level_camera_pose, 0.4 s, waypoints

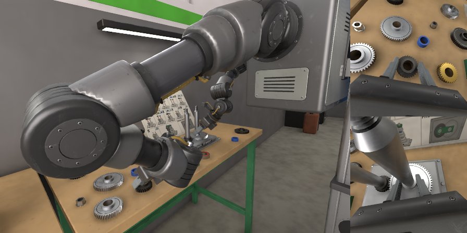R 106 300 927, -58 71 41, 58 0 82, 37. L -128 331 528, -53 71 46, 65 0 76, 51. Base. Camera 358, -1 22 98, 100 6 0
R527575482442571541558500582037 L468583382447571546565500576051 B500500500

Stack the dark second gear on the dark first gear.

R527575482442571541558500582053 L468583382447571546566500576001
